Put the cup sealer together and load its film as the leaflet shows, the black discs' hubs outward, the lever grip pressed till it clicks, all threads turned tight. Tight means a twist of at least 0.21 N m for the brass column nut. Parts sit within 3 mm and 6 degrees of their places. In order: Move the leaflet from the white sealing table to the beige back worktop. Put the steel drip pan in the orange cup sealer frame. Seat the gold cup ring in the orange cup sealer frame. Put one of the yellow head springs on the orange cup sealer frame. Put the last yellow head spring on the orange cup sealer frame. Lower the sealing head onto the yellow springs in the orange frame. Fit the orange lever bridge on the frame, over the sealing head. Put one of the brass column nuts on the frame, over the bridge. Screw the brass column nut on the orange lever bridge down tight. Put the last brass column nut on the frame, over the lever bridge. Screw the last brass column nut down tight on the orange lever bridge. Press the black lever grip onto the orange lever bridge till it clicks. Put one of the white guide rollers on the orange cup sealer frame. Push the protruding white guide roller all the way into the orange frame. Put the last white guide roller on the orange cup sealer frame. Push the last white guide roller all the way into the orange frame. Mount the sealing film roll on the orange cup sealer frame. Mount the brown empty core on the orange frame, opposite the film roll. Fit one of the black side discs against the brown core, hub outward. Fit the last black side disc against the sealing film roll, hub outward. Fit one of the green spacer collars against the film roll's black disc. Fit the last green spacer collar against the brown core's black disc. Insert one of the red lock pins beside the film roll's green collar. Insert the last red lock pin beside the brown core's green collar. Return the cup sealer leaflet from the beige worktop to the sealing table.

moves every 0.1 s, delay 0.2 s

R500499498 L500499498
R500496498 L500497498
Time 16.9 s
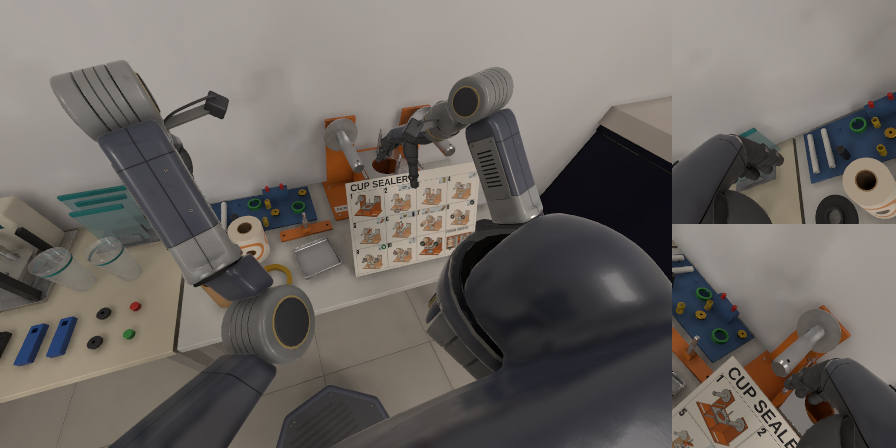C551 R539592369500600500445500584096t515488623i521606624m504606625r487607622l472604602e592595308 L433580339500600500555500416096t515512623i521394624m504394625r487393622l472396602e482582275 E467550

R500490499e500491501 L499490499e499491500
R499482499e499483500 L499482499e499482500
R499476498e499477501 L499476498e500477500
R499473497e500476503 L500474497e500476501
R500475498e500478502 L500476498e499478501
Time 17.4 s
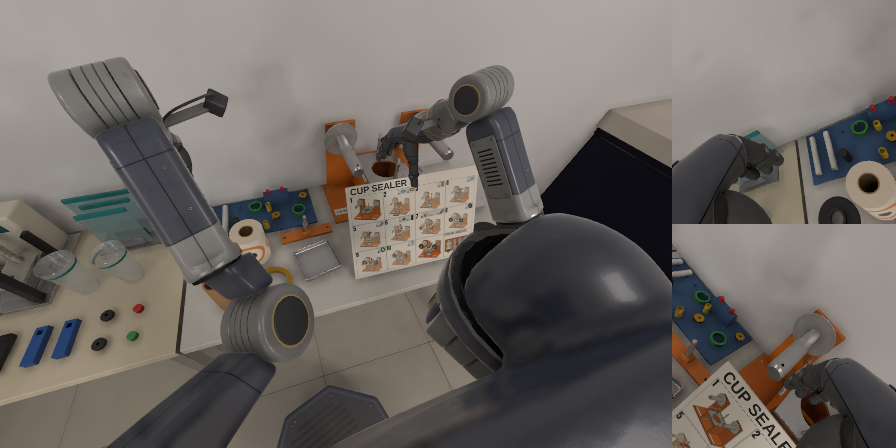C551 R539592369500600500445500584096t515488623i521606624m504606625r487607622l472604602e592594308 L433579339500600500555500416096t515512623i521394624m504394625r487393622l472396602e482581275 E467550

R500479499e500479500 L500479499e499479501
R500481499e500481499 L499481499e500480500
R500486499e499485497 L499486498e501484498
R499493498
L500499498
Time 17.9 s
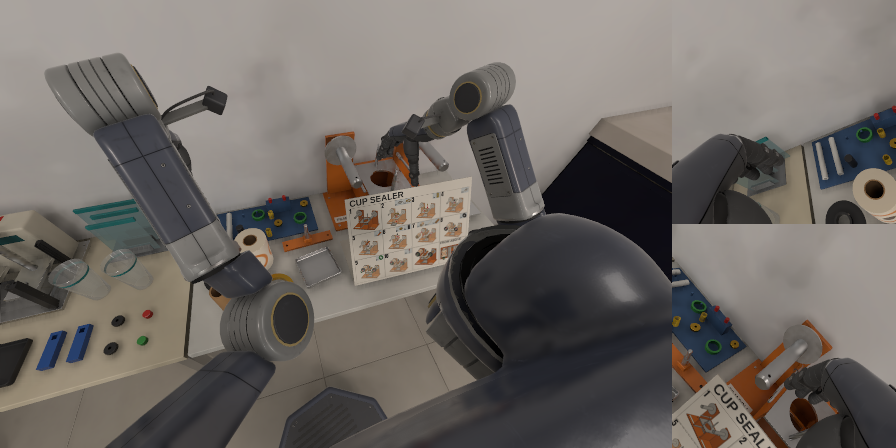C551 R539592369500600500445500584096t515488623i521606624m504606625r487607622l472604602e592595308 L433579339500600500555500416096t515512623i521394624m504394625r487393622l472396602e482581275 E467550

hold
hold
hold
R500499498
L499497498501500500500
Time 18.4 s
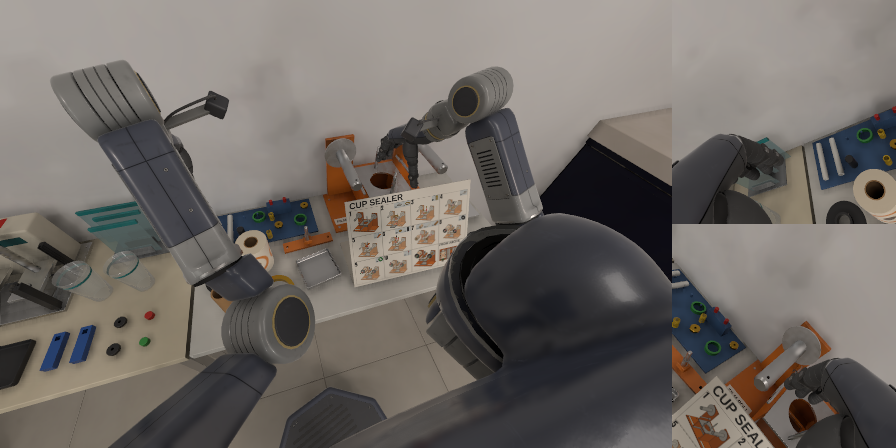C551 R539592369500600500445500584096t515488623i521606624m504606625r487607622l472604602e591595308 L433580339500600500555500416096t515512623i521394624m504394625r487393622l472396602e482582275 E467550

L496494498502500501500
L493491498504500501500e493502502
L491488498505500502500e488504503
L488484498506500503500e485505504
L486479498508500504500e483505505
L486476497509501505500e480505505
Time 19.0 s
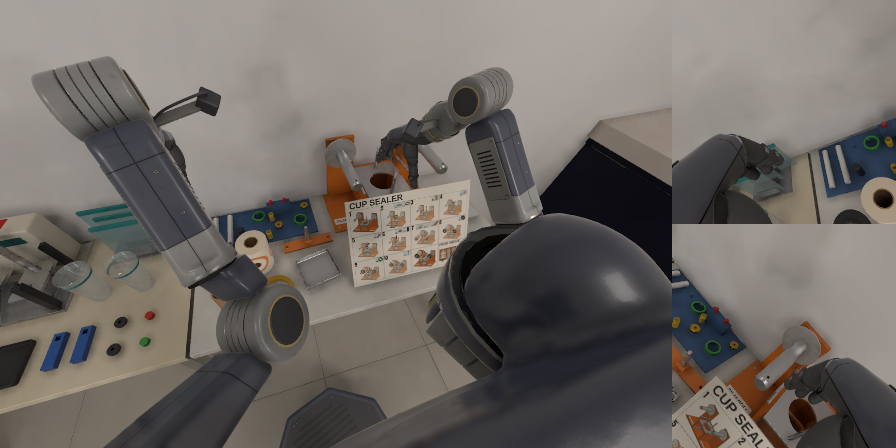C551 R539593369500600500445500584096t515488623i521606624m504606625r487607622l472604602e591595308 L430576340497600506555506416096t515512623i521394624m504394625r487393622l472396602e477583276 E467550

L486473496510502506500e477506504
L486471495511503508500e474508503
L488470494512504509500e471509502
L492470492511505510500e468509501
L495472491510507512500e465511499
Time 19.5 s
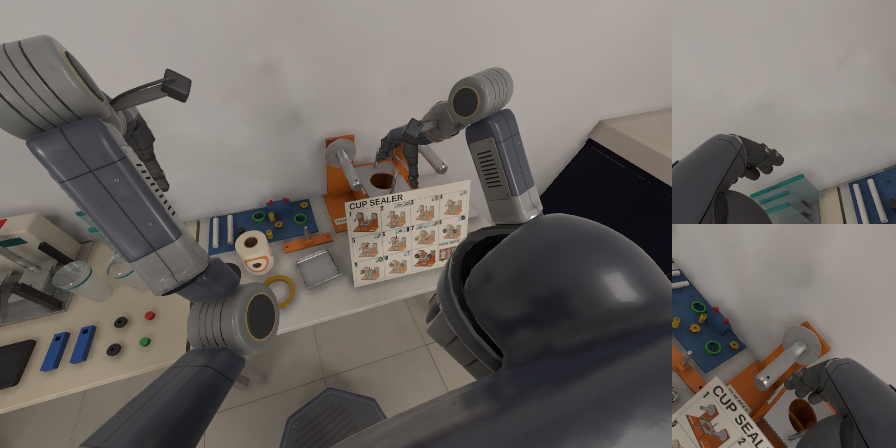C551 R539592369500600500445500584096t515488623i521606624m504606625r487607622l472604602e591595308 L422561339485596524549529418096t515512623i521394624m504394625r487393622l472396602e464587278 E467550

L497477490509508514500e461510497
L496486489505510515500e457513493
L492500488501510515500e455516487
L484515488497509513500e455520480
L474529486493507511500e457522474
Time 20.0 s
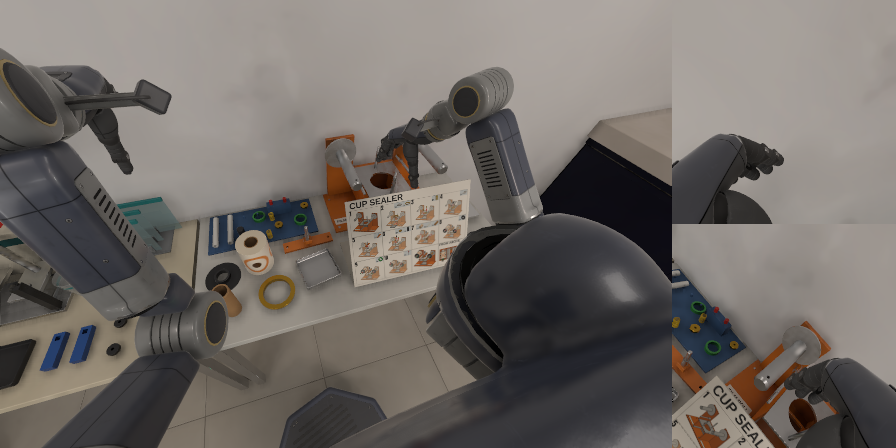C551 R539592369500600500445500584096t515488623i521606624m504606625r487607622l472604602e591595308 L419549336469586541529549418096t515512623i521394624m504394625r487393622l472396602e447592276 E467550

L464540483489505508500e461524469
L457548479487503504500e466524465
L453552474487502501500e471525460
L452553468488501500500e477525457
L455553463489501498500e483524456
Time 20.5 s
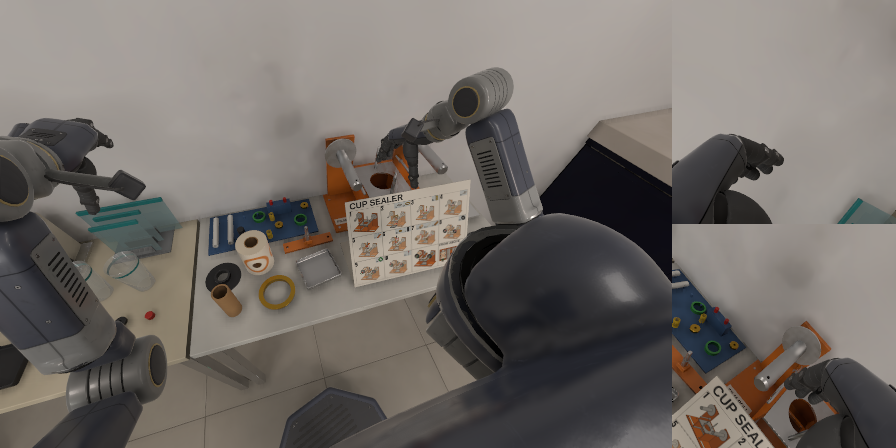C551 R539592369500600500445500584096t515488623i521606624m504606625r487607622l472604602e592595308 L401570326457585530510537408096t515512623i521394624m504394625r487393622l472396602e422607256 E467550

L461552459490501496500e489522455
L466550456491501494500e495520456
L472547455493501493500e501518458
L478543456495500492500e507517460
L484539457497500492500e511515463
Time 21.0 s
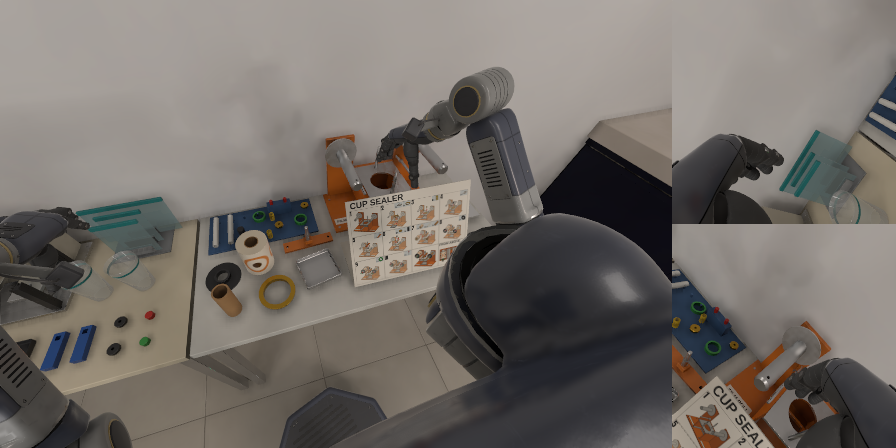C550 R539592369500600500445500584096t515488623i521606624m504606625r487607622l472604602e592595308 L380599305464592514509518402096t515512623i521394624m504394625r487393622l472396602e418620231 E467550

L490536458500500492500e515514466
L494532461501500492500e518513471
L497527464502499492500e520510476
L500523468504499492500e521508480
L502519472505499493500e521507484
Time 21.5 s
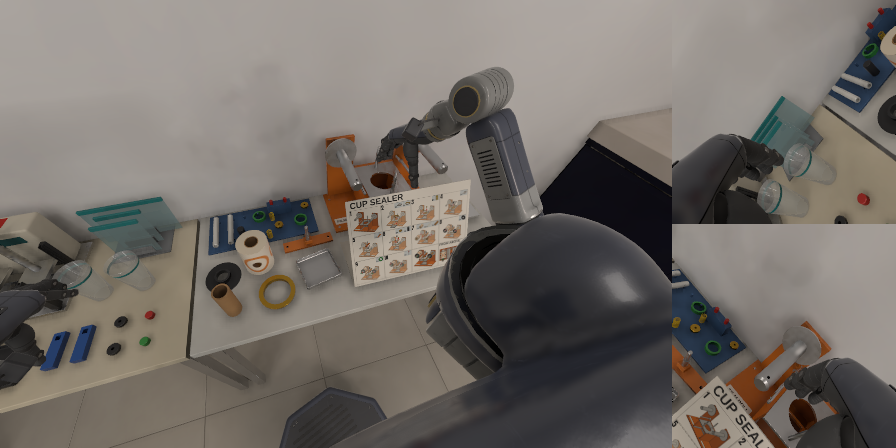C550 R539592369500600500445500584096t515488623i521606624m504606625r487607622l472604602e592595308 L374619282478597512511515402096t515512623i521394624m504394625r487393622l472396602e428627214 E467550

L503515475506498494500e521506487
L504512479506498495500e520505491
L504510482506498496500e519504494
L504508485506498497500e517503496
L503506487505498497500e514502497
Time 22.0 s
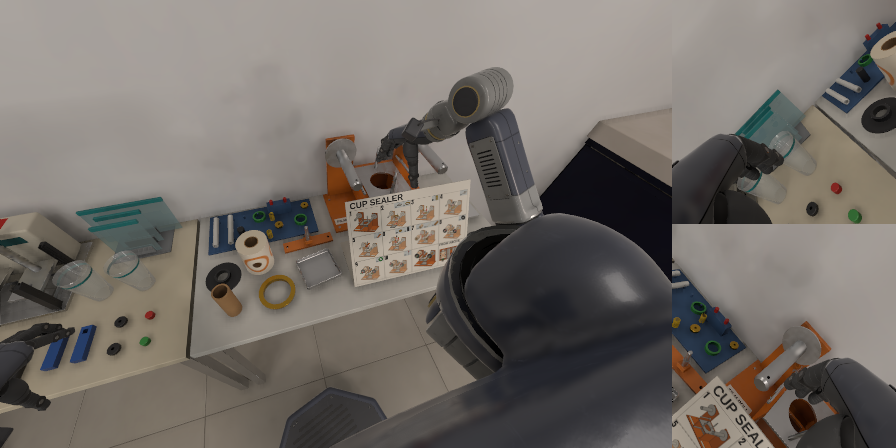C550 R539592369500600500445500584096t515488623i521606624m504606625r487607622l472604602e592595309 L376629269489597523516524404096t515512623i521394624m504394625r487393622l472396602e440631208 E467550

L503504489505498497500e512501499
L502503491504499498500e510501500
L502502493503499499500e507501500
L501501496502499499500
L501500497
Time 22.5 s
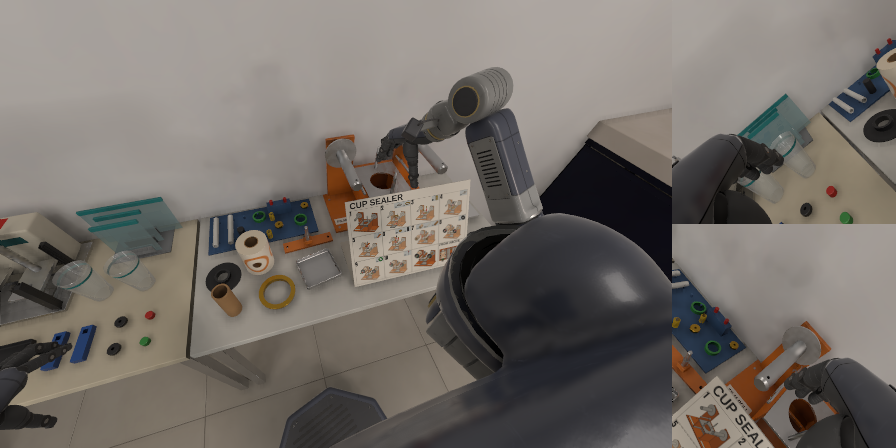C550 R539592369500600500445500584096t515488623i521606624m504606625r487607622l472604602e592595309 L377631264492595532520533408096t515512623i521394624m504394625r487393622l472396602e446632207 E467550

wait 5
L500499498
hold
hold
hold
B499496497
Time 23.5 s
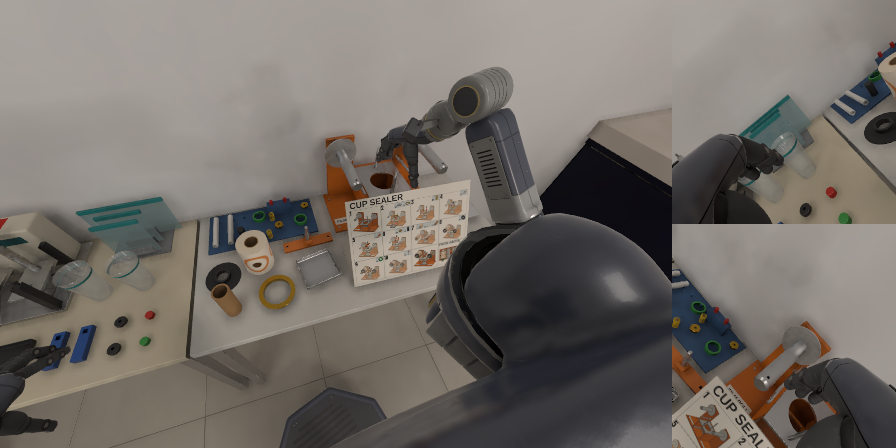C550 R539592369500600500445500584096t515488623i521606624m504606625r487607622l472604602e592595309 L378631263492594532521533408096t515512623i521394624m504394625r487393622l472396602e447632207 E467550

B495487488
B491474476
B486462465
B482453457
L506497501500500501500 B480448452
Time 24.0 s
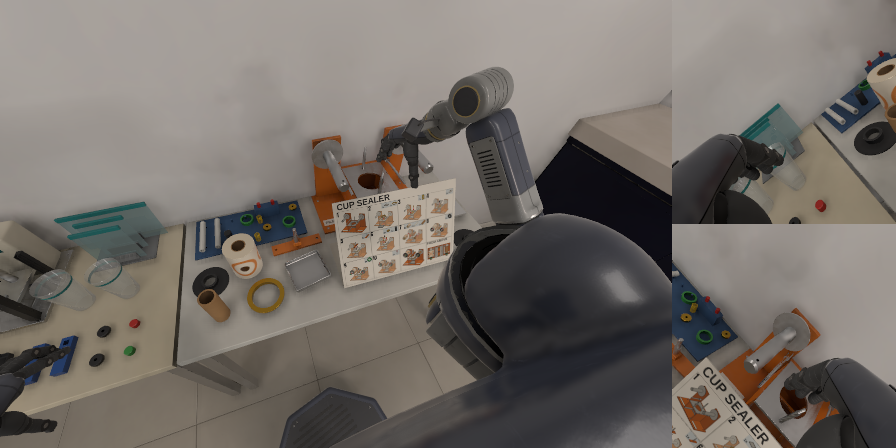C550 R540592369501600500445501584096t515488623i521606624m504606625r487607622l472604602e595595309 L379632263493594533522533408096t515512623i521394624m504394625r487393622l472396602e450632208 E467550

B479446451
B480447452
B482452455
B485459462
B488469472
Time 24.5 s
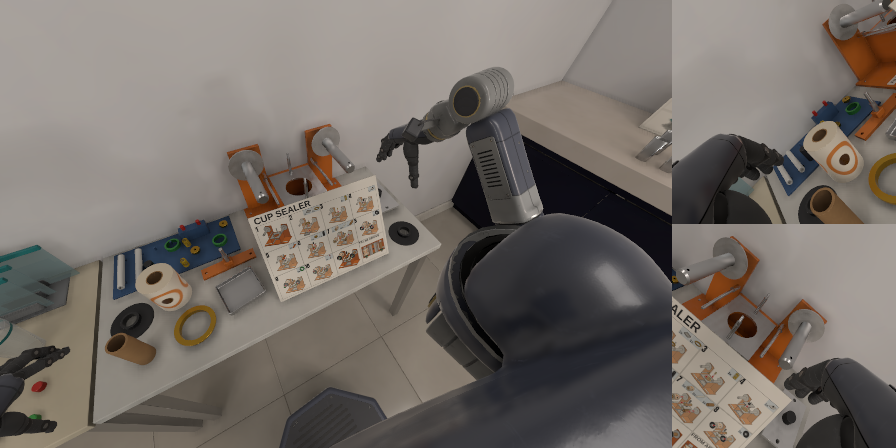C551 R539592369500600499445500584096t515488623i521606624m504606625r487607622l472604602e591595308 L377631263492594533521533408096t515512623i521394624m504394625r487393622l472396602e446632206 E467550

B493481483
hold
hold
hold
hold
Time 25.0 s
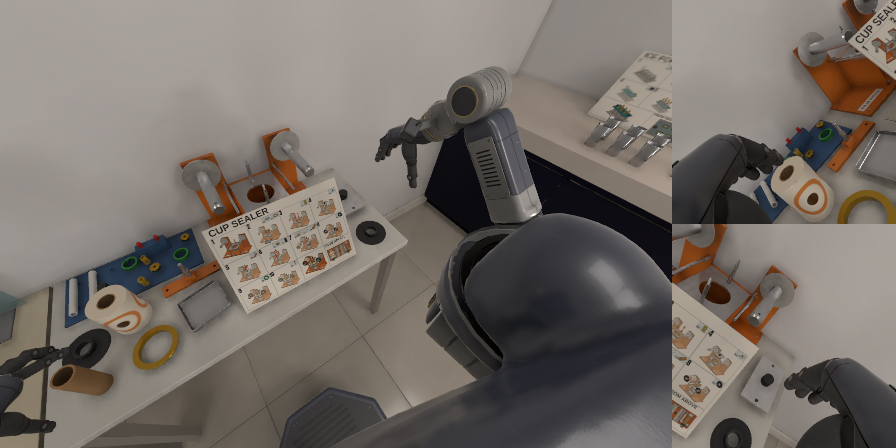C550 R538592369500600500445500584096t515488623i521606624m504606625r487607622l472604602e590595309 L377631263492594533521534408096t515512623i521394624m504394625r487393622l472396602e445632207 E467550

hold
hold
hold
hold
hold
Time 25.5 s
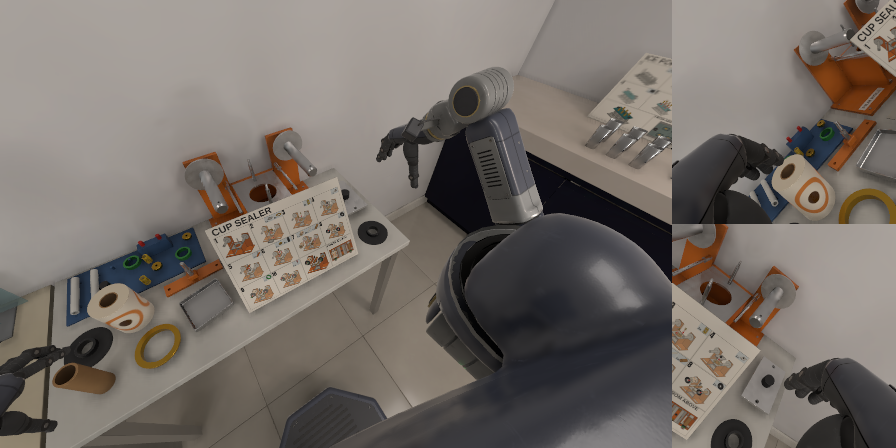C550 R539592369500600500445500584096t515488623i521606624m504606625r487607622l472604602e591595308 L378631263492594533521534408096t515512623i521394624m504394625r487393622l472396602e446632207 E467550

hold
Rr500497501
Ri501500500m501500500r500476499l501488505
Ri502500500m502500500r501442481l504457504
Ri502500500r502441455l507438480
